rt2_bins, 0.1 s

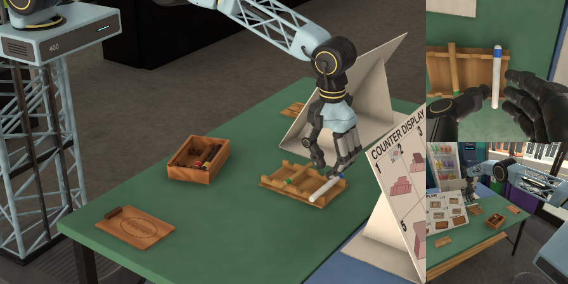R 1003 50 89, 1 0 -100, 100 -7 1, 20, tips 0 -23 176, 30 21 178, 0 21 178, -30 20 178. Base. Camera 1597 -1250 893, -52 72 -46, 82 57 -4

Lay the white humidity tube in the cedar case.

0 128 128 121 128 128 128 222 128 128 128 128 128 128 128 128 128 128 128 128 128 128 128
